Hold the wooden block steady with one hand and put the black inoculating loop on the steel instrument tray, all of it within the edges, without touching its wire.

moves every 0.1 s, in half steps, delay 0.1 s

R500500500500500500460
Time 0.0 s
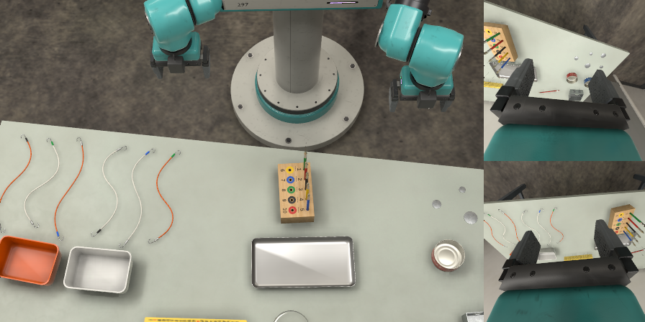C566 R444794433500600500600500496094 L570796407500600501600500497094

R509506491496496497460 L492506502498500501500
R522514477495488494460 L479514506496500500500
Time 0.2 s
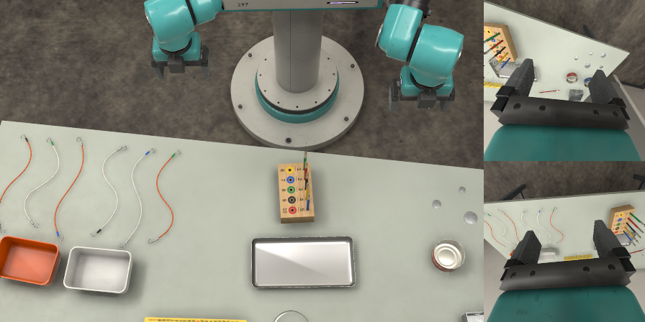C566 R444794433500600500600500496086 L569796407500600500600500497094

R533522468491480491460 L464524509491500500500
R539528462486474487460 L455530509487498500500
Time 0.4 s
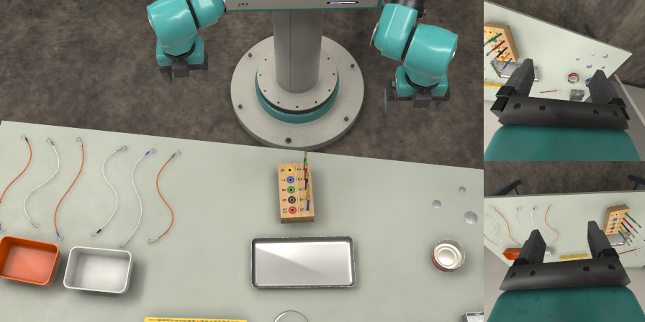C566 R448796429504600496600496505064 L565799408500600497600500497094

R541528461486470485460 L450534507487498500500
R539526462485470483460 L447536507487500500500
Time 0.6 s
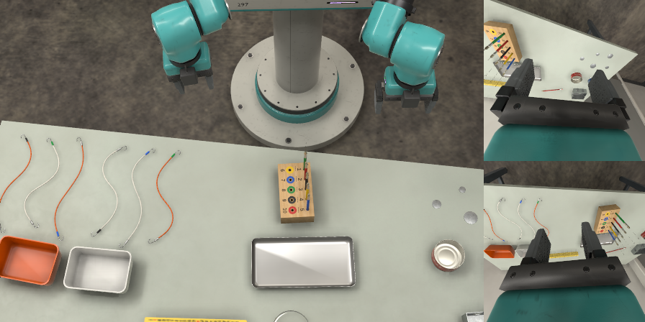C566 R451799425509599493599492513050 L561802409500600493600500498094

R537524463483470484500 L447536507485500501500
R534522465483470484500 L447536507485498501500
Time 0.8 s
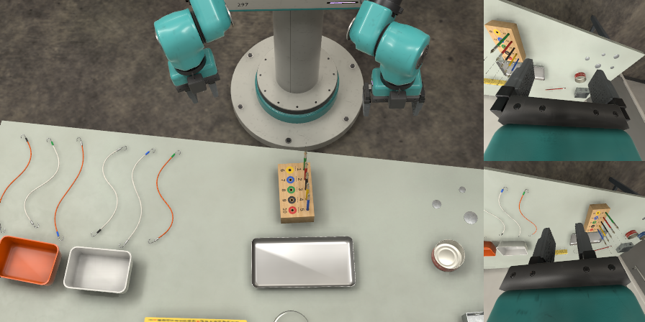C566 R455802421516598488596487525032 L556806410500599488600500498094

R535522467486470485500 L446538505487498500500
R533520468486472485500 L447538502487498500500
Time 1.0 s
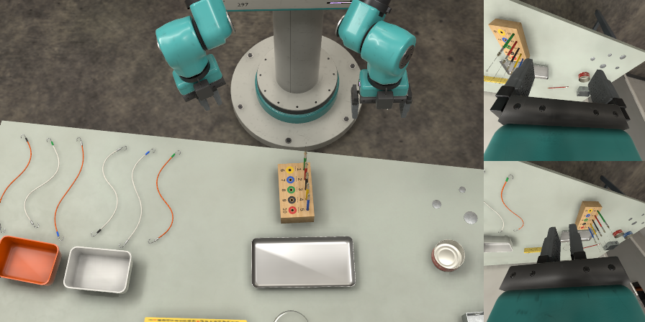C566 R459804417523596485592484537015 L550809410500598482600500499094

R534520469483470484500 L446538500485500501500
R532520470483470484500 L449536501485500501500
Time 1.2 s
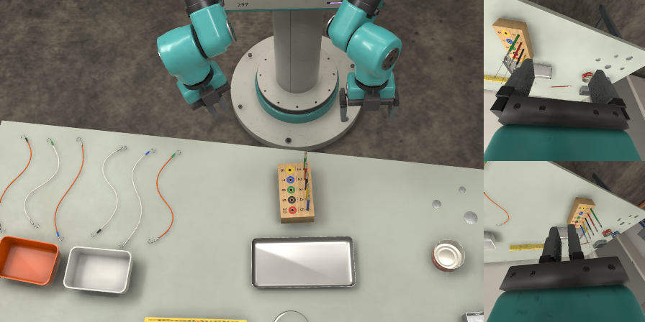C566 R464807413532593481584481550015 L543815411500597476600500499094

R534520469486470485500 L451536500487498500500
R532518470486470485500 L453536499487498500500
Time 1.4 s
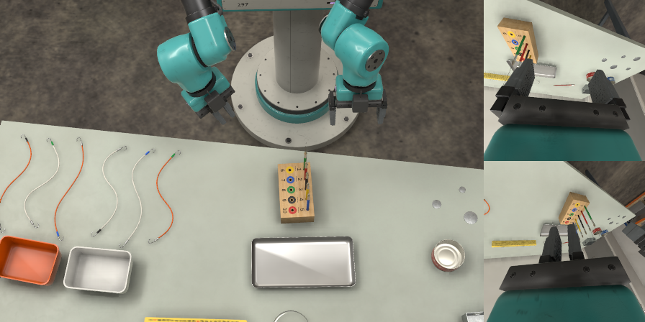C566 R466809411537591480579480558015 L538818411500596472600499500094

R533520472485470483500 L455534500487500500500
R533520472485470483500 L457532499487500500500
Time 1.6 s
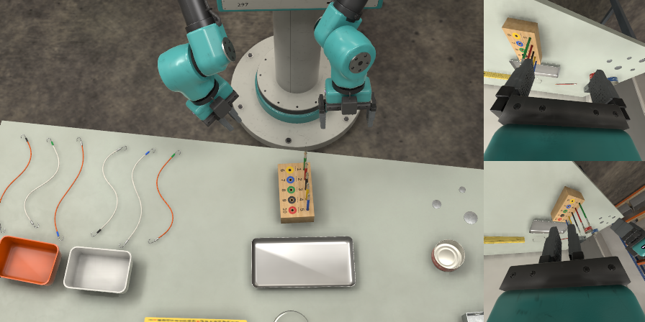C566 R470810407545587480571479568015 L533821411501595467600499500094

R532520470486470485500 L461530498487500502500
R532518470486470485500 L462530497487500502500
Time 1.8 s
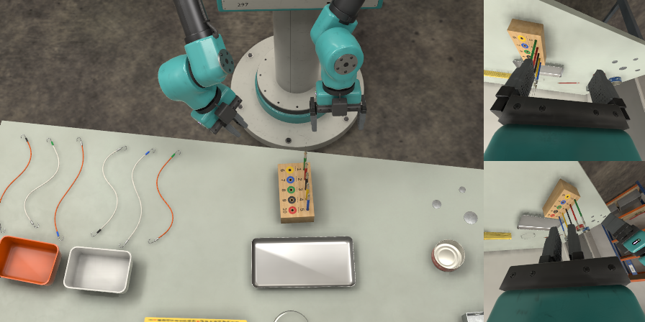C566 R474813403554582481559480579015 L528826411501592462600499500094

R533518472485470483500 L462532497489500501500
R533520472483470484500 L462530497489498501500
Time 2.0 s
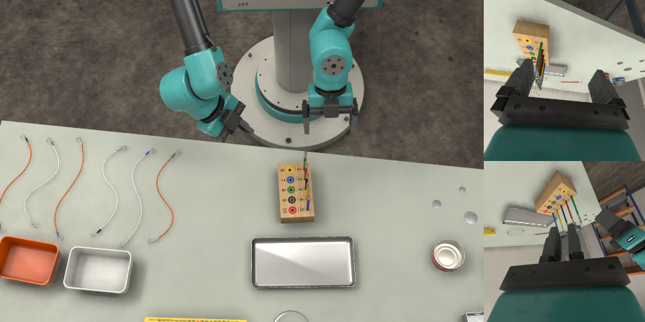C566 R477815401559579482551481584015 L525828410501591459600499501094

R534520469483470484500 L460532496488498499500
R536520468486470485500 L460534496487500500500
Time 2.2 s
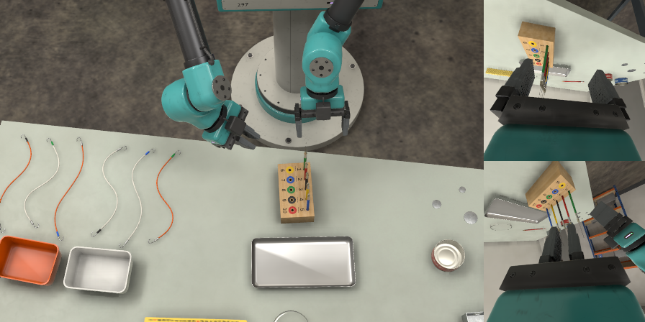C566 R482817397567573485537485592015 L519832410502589454600499502094

R536522468486470485500 L457538495487500500500
R540522468485470483500 L458540492485500501500
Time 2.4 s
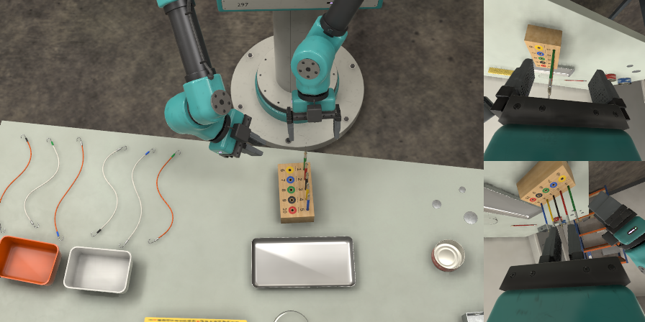C566 R486820393572569490525488596015 L515837410502587450600499502094

R539524467485470483500 L456544489485500501500
R544526462486470485500 L457546486485498501500
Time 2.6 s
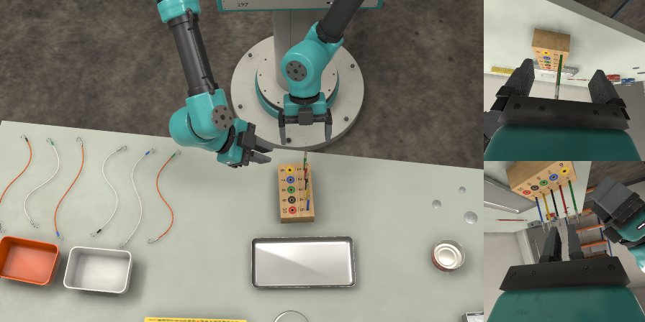C566 R489821391576565493517491598015 L511840409502584446600499502094

R539524467486476487500 L466540486487498502500
R535520471490480489500 L478534487489500501500
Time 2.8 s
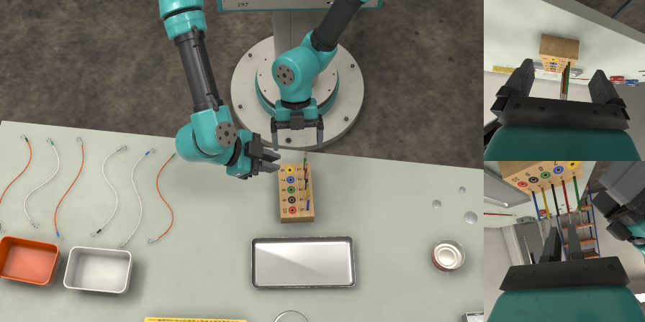C566 R495825386580560499503497600015 L506846407502581441600500503094

R521514480495488494500 L489520492
L495508496
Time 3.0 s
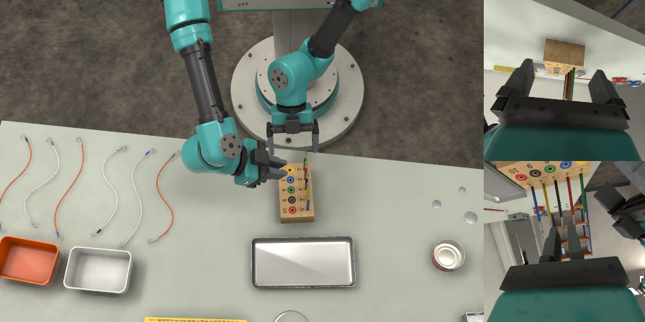C566 R497827383582558502498499600015 L504848406502579439600500503094

R502500499499500498500 L500500500498500501500
hold
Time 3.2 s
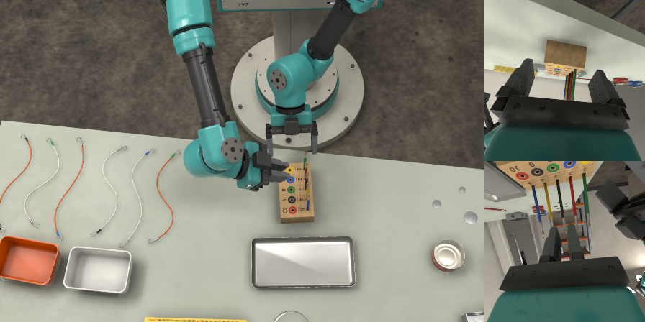C566 R497827383582557502498500600015 L504848406502579439600500503094

R500500500 L500500500
hold
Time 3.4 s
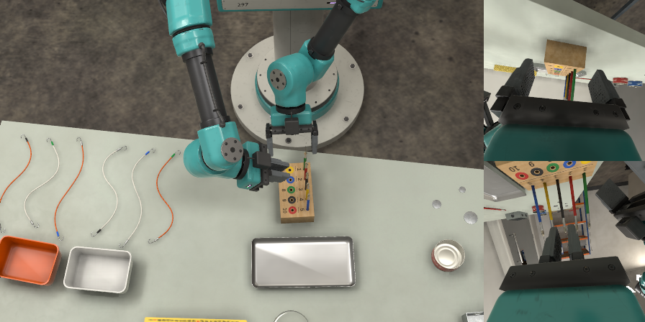C566 R497827383582557502498500600015 L504848406502579438600500503094

R504504498 L502508495
R509512495 L504518489
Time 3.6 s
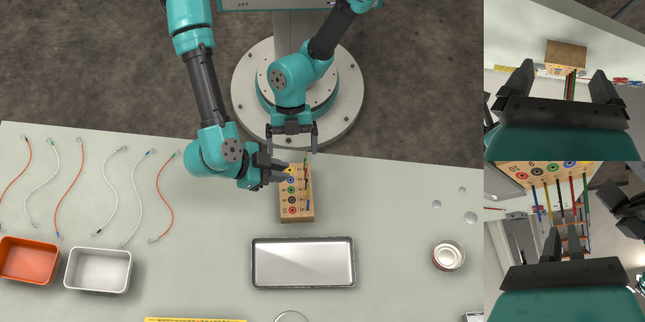C566 R497827383582557502498500600015 L504849406502579438600500503094

R513518495 L504528482
R517518498 L503528479
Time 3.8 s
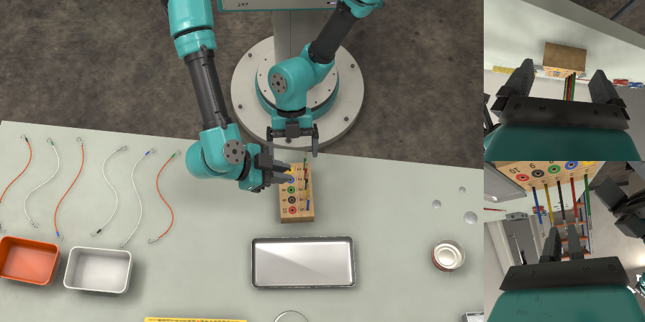C566 R499828382582557502498500600015 L505851404502579438600500503094

R520516499 L502530477
R520514499 L502530477
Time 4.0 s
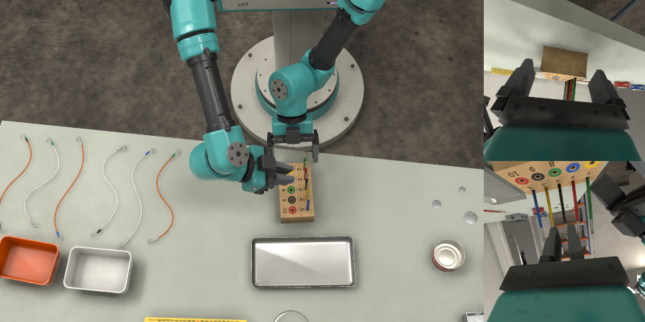C566 R500830382582557502498500600015 L505854402502579438600500503094

R518512500 L501526479
R514510502 L500518487
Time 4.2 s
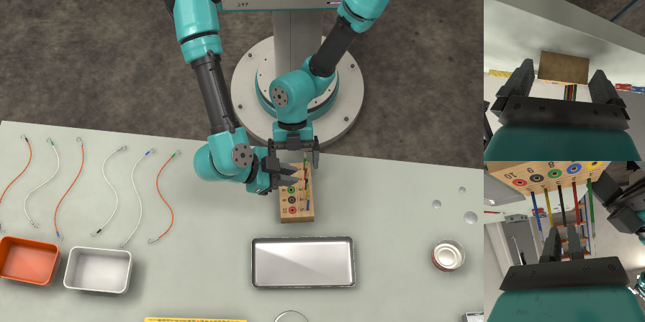C566 R503832382582557502498500600015 L505858399502579438600500503094

R509506500 L500510491
hold
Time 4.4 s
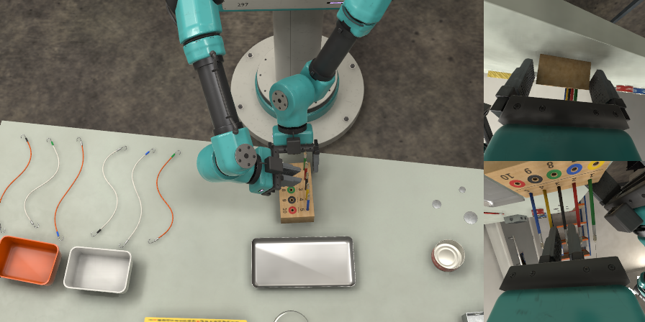C566 R504833382582557502498500600015 L505859398502579438600500503094

hold
R501500502 L500500500500500500460
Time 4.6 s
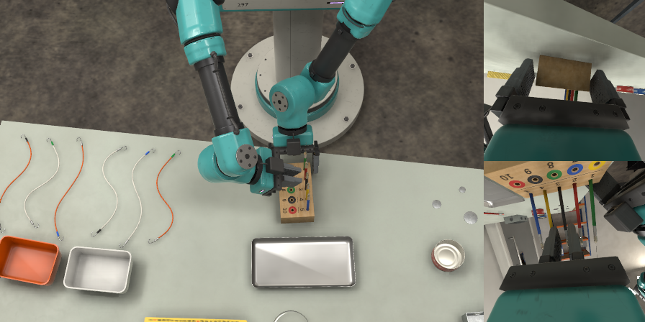C566 R504833382582557502498500600015 L505859398502579438600500503094

R508504503 L500500500500500500460
R516510501498500501500 L500500500500500500460
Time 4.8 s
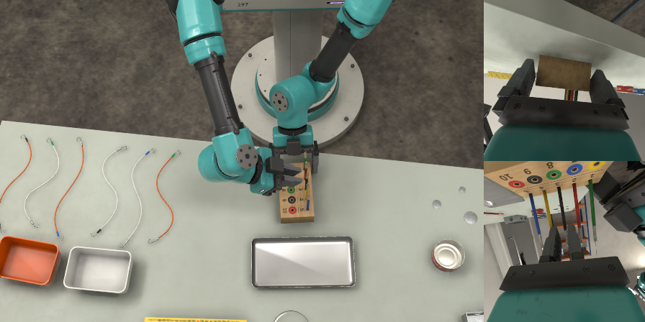C566 R504833382582557502498500600015 L505860398502579438600500503087

R521514501 L500500500500500500460
R521516501 L500500500500500500490
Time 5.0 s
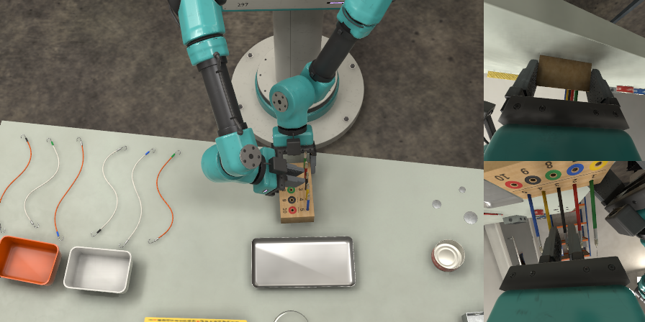C566 R506834382582558501498501600015 L505860398502579438600500503080

R519512502 L500500500502500499490
R514508502 L500500500500500500490
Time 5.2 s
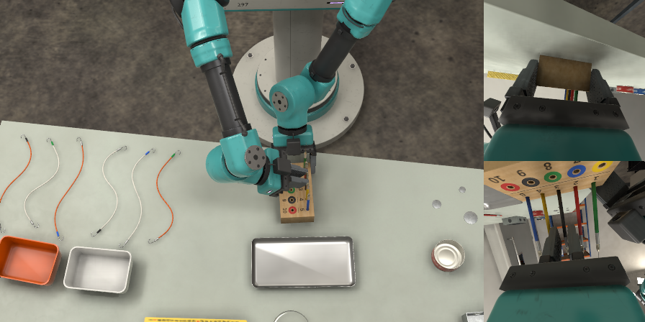C566 R509836382582558501498501600015 L505860398502579438600500503080

R507504501 L500500500500500500500
hold
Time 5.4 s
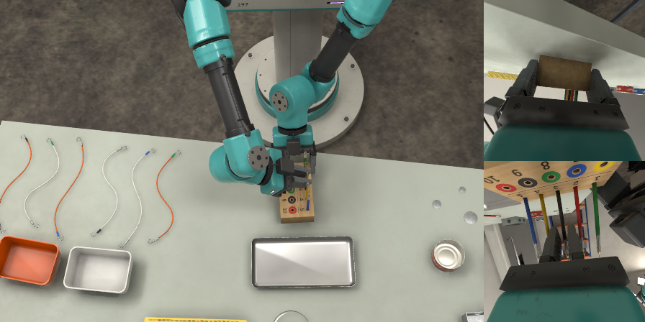C566 R510836383582558501498501600015 L505860398502579438600500503080

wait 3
R500502500500500500485
hold
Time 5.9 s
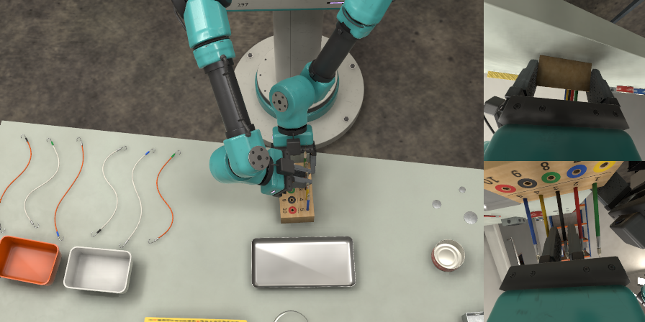C566 R510837383582558501498501600014 L505860398502579438600500503080

R500500500
hold
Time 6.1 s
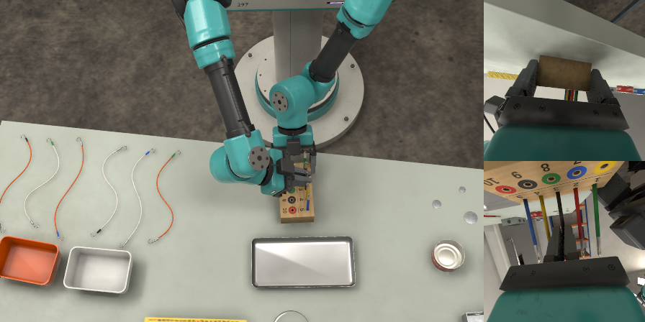C566 R510837383582558501498501600005 L505860398502579438600500503080

hold
R500500500
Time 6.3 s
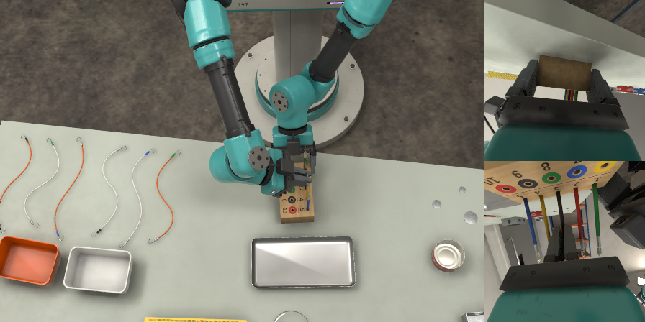C566 R510837383582558501498501600005 L505860398502579438600500503080

R500496500
R500490500
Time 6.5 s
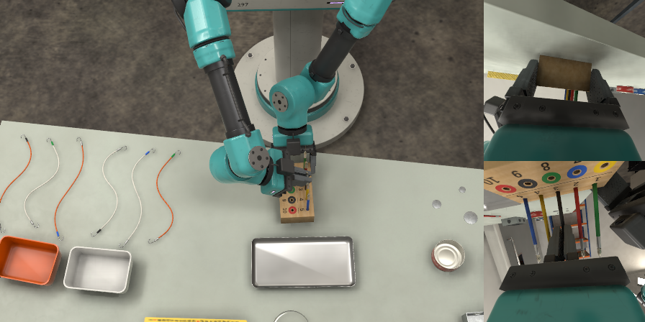C566 R510836383582558501498501600005 L505860398502579438600500503080

R500482500
R500474500
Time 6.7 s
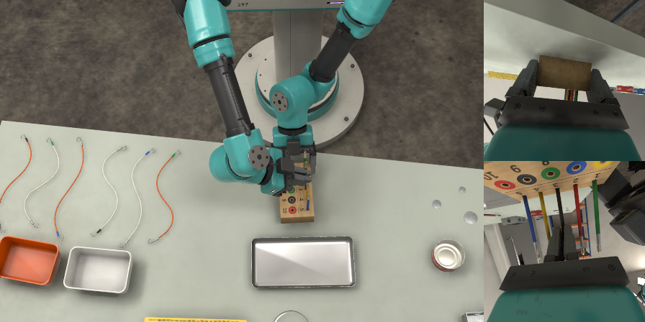C566 R510835383582558501498501600005 L505860398502579438600500503080

R500468500
R500462500
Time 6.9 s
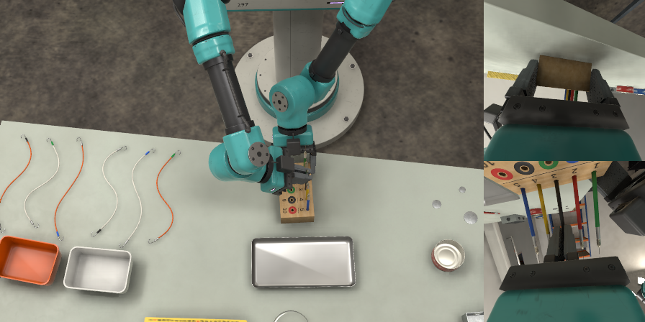C566 R510831383582558501498501600005 L505860398502579438600500503080

R500462500
R500468500
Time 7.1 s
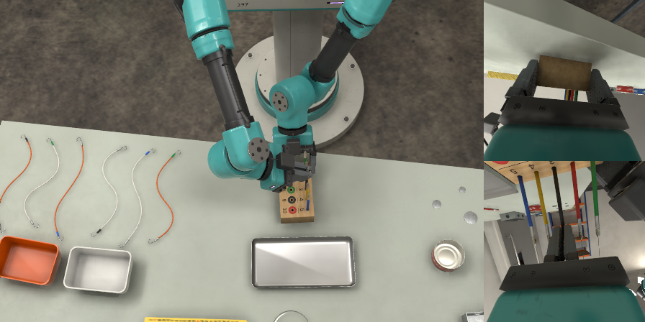C566 R510828383582558501498501600005 L505860398502579438600500503080

R500480500
R500490500
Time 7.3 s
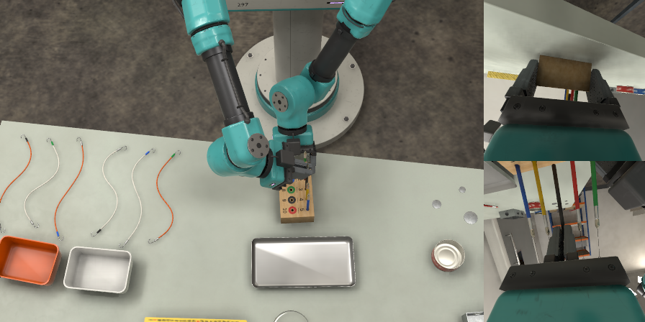C566 R510825383582558501498501600005 L505860398502579438600500503080

hold
hold
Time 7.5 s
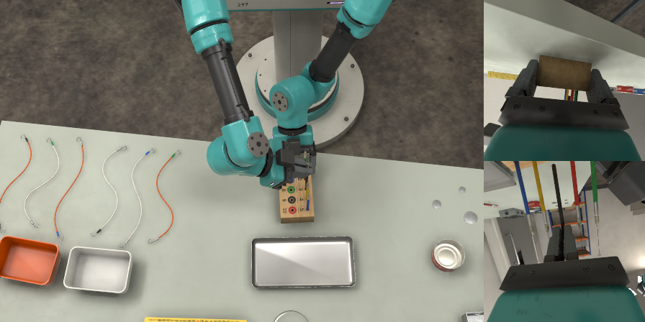C566 R510824383582558501498501600005 L505860398502579438600500503080

R483496493506508499500
R463490485514516497500
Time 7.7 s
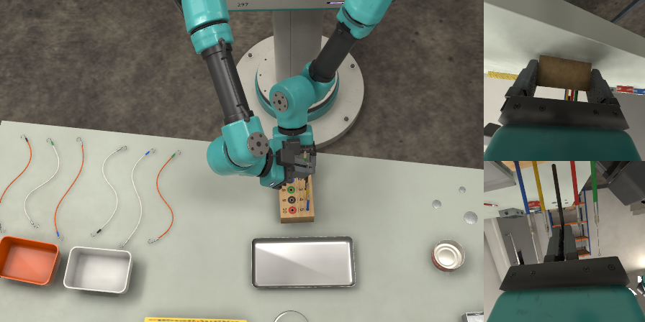C566 R510824383582558501498500600005 L505860398502579438600500503080

R453490479521522496500
R458494474524526494500
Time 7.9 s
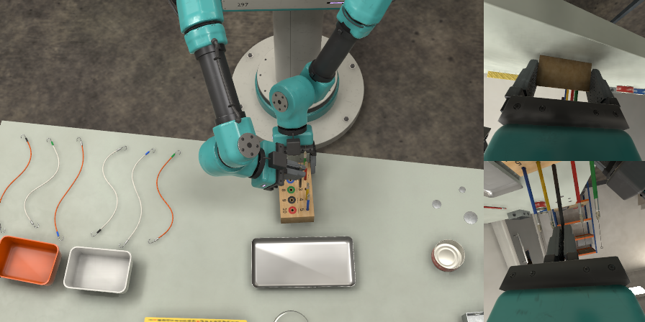C566 R505823381583556499506493600005 L505860398502579438600500503080

R463496472526528494500
R467500470526528494500
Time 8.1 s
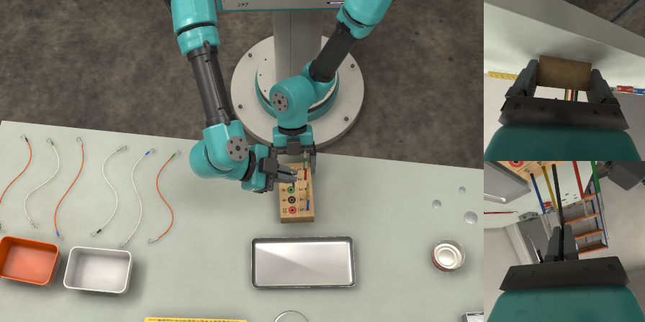C566 R500822378584555496516484597005 L505860398502579438600500503080

R474502471524528494500
R477502472524528494500
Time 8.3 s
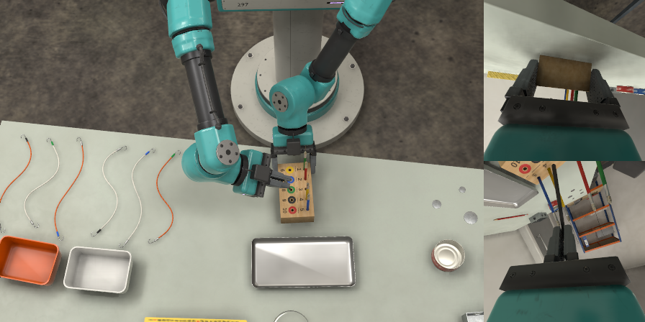C566 R496822374584553491527472592005 L505860398502579438600500503080

R479504472526528494500
R483506471526530494500
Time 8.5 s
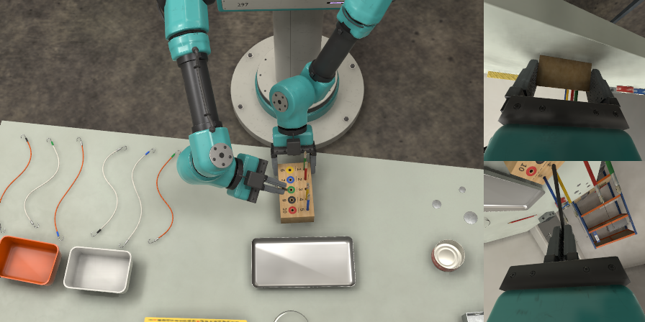C566 R494823371584552487536462585005 L505860398502579438600500503080

R486508471527530495500
R487508471525528496500
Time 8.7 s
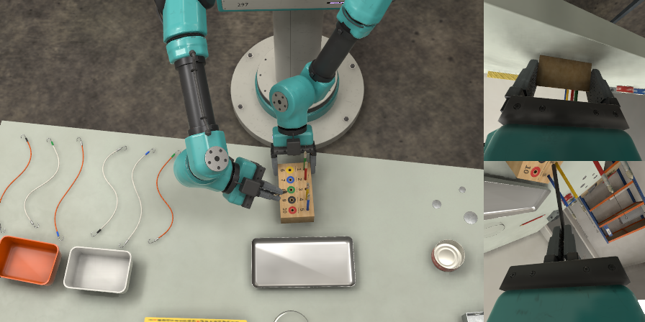C566 R493823368584552484542455579005 L505860398502579438600500503080

R490510471524528494500
R490512471526530494500
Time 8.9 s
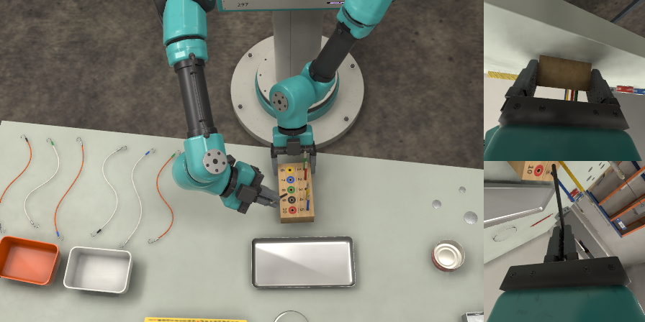C566 R491825365583552479551445567005 L505860398502579438600500503080

R493512472526528494500
R495512473524528494500
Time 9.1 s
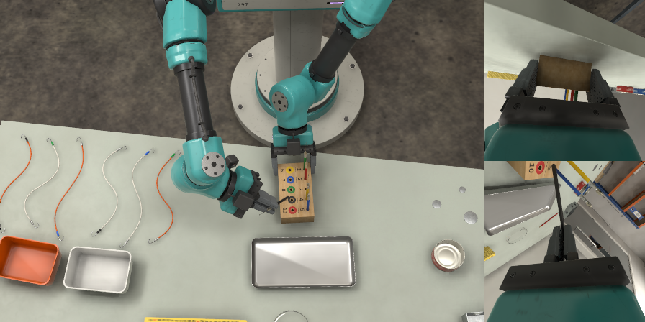C566 R490826362582552476556438555005 L505860398502579438600500503080

R495512473524528494500
R495512473524528494500
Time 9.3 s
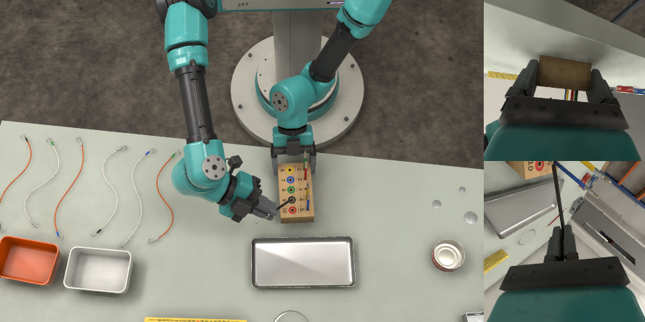C566 R490827359580553472560432543005 L505860398502579438600500503080

R498514474527528495500
R501514475527528495500
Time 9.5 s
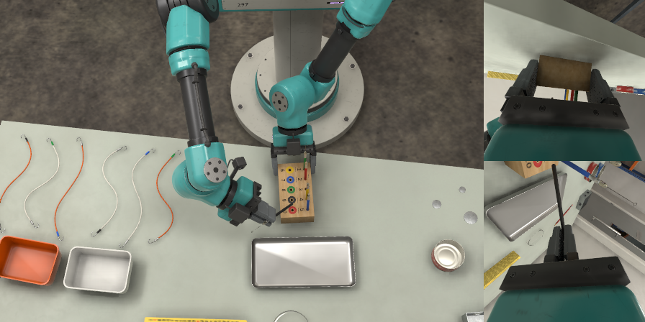C566 R489828356579554470562428533005 L505860398502579438600500503080

R501516475524528494500
R501516475524530494500
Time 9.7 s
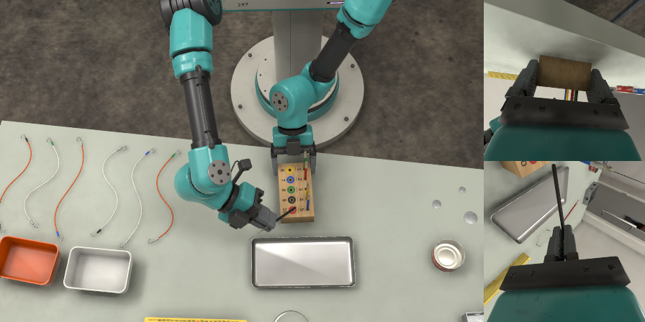C566 R489830354576555467563424519005 L505860398502579438600500503080

R503516476524530494500
R503518476526528494500
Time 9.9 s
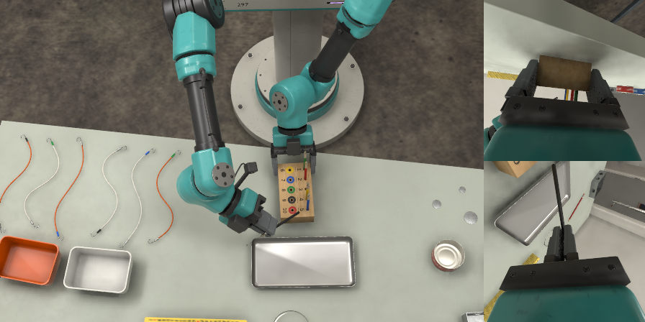C566 R490832351574557464562422505005 L505860398502579438600500503080

R506520477527528495500
R507518478525528496500
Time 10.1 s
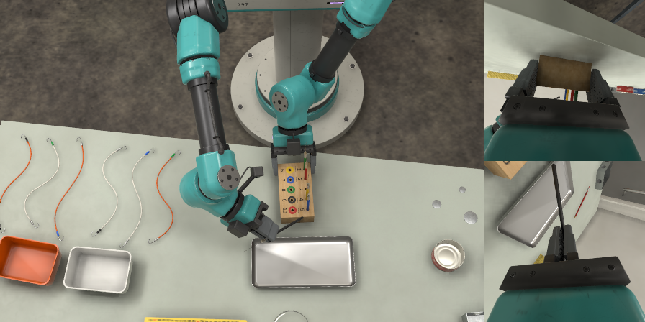C566 R490834348571559462560421490005 L505860398502579438600500503080

R510518479524530494500
R510520479526528494500
